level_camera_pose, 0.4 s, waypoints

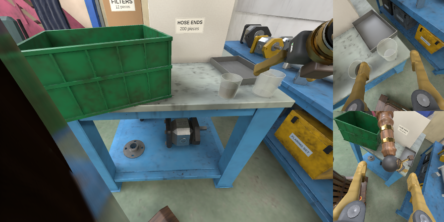R 265 -82 87, -37 54 75, 89 -2 46, 100. L 289 135 316, 23 67 71, 95 0 -31, 100. Camera 233, -1 63 78, 100 1 0
R566480272463554575589498546100 L572534329523567571595500469100

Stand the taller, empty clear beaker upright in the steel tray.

L573535331523567571595500469100
